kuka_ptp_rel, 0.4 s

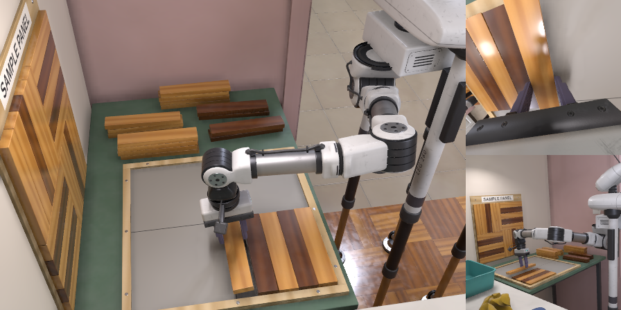R joints -73 105 96 90 -106 -92 -99, 703 264 58, -14 2 -99, 98 -11 -14, 44. Torso joints 536. Base. Camera 904 984 977, -20 -72 -67, -96 27 0

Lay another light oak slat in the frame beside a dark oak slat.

PTP_REL {A1 -0.92, A2 -1.45, A3 0.91, A4 1.73, A5 1.54, A6 1.34, A7 -0.68}
GRIP(35.4)
